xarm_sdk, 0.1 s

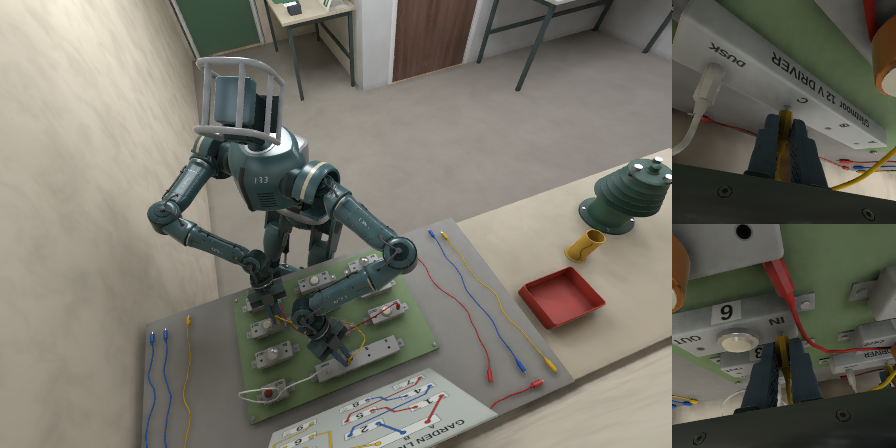R 392 233 65, 39 48 -79, -78 63 0, 12. L 391 487 68, 11 65 -75, -99 17 0, 12. Base. Camera 538 630 1005, -48 -36 -80, -50 86 -9
right.set_servo_cartesian([392.4, 233.0, 64.5, 180.0, 38.1, -129.2])
right.set_gripper_position(94)
left.set_servo_cartesian([391.5, 487.0, 67.6, 179.7, 41.2, -100.0])
left.set_gripper_position(93)
base.move(0.0, 0.0, 0.0)

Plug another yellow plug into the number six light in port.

right.set_servo_cartesian([392.5, 233.1, 60.2, 179.9, 37.6, -129.2])
right.set_gripper_position(3)
left.set_servo_cartesian([391.4, 486.2, 63.4, 179.4, 40.4, -100.3])
left.set_gripper_position(3)
